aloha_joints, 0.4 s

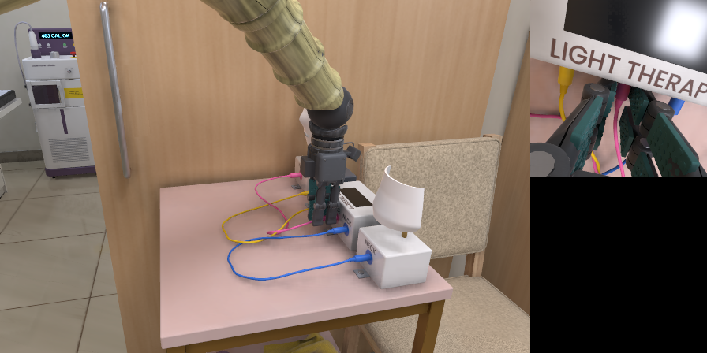R joints 114 -1 32 69 -36 -54 44, 889 43 847, 0 0 -100, -10 -99 0, 15. Torso joints 606. Base. Camera 526 -626 1253, 30 87 -39, 94 -33 1
[1.988, -0.018, 0.561, 1.213, -0.633, -0.944, 0.772, 0.14, 0.606, 0.000, 0.000, 0.000]

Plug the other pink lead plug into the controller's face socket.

[2.022, -0.010, 0.563, 1.265, -0.631, -0.932, 0.790, 0.30, 0.606, 0.000, 0.000, 0.000]
